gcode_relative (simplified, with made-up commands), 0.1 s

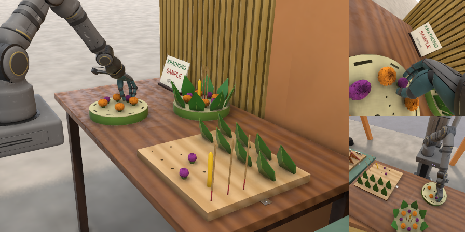R 520 227 34, 5 -10 -99, 90 43 0, 30, tips 13 18 105, 18 60 105, 3 61 105. Base. Camera -55 -1094 507, 48 80 -36, 86 -51 0

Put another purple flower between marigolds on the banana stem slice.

G91 G1 X0.0 Y0.0 Z0.0 A0.0 B0.0 C0.0 S34.0
